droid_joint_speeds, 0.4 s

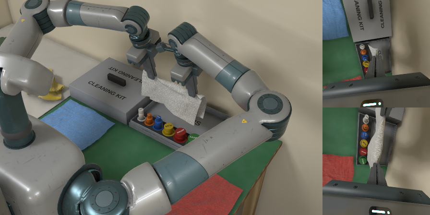R joints 102 28 -85 103 86 -94 -16, 647 -96 227, 30 0 -95, 95 0 30, 2. L joints 106 26 -89 102 88 -90 -14, 646 75 229, 31 0 -95, 95 0 31, 2. Torso joints 619. Base. Camera -268 -618 1048, 62 44 -65, 58 -81 0

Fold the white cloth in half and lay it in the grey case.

[-0.04, -0.06, -0.05, -0.35, -0.17, 0.15, -0.28, 0.99, -0.06, -0.12, -0.04, -0.39, -0.15, 0.13, -0.26, 0.98, 0.001, 0.000, 0.000, 0.000]
